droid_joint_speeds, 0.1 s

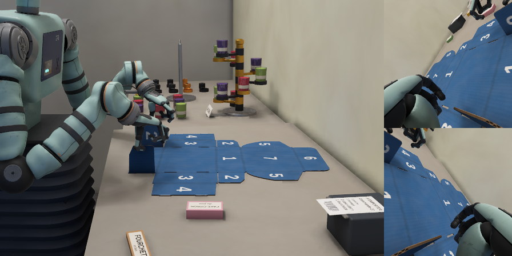R joints 11 22 -15 135 55 -97 33, 404 -132 78, 15 10 -98, 83 53 18, 32, tips 13 9 91, 13 70 91, 5 37 63. L joints 10 24 -14 135 55 -96 33, 403 139 78, 15 -10 -98, -83 52 -18, 32, tips 13 -9 91, 13 -70 91, 5 -37 63. Torso joints 227. Base. Camera 561 -1439 464, -4 97 -25, 100 4 -2

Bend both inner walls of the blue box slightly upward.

[0.10, 0.57, 0.57, -0.68, 1.43, 0.52, -1.49, 0.61, 0.000, 0.000, 0.000, 0.000, 0.000, 0.000, 0.000, 0.000, 0.000, 0.11, 0.65, 0.47, -0.67, 1.35, 0.65, -1.45, 0.60, 0.000, 0.000, 0.000, 0.000, 0.000, 0.000, 0.000, 0.000, 0.000, 0.001, 0.000, 0.000, 0.00]
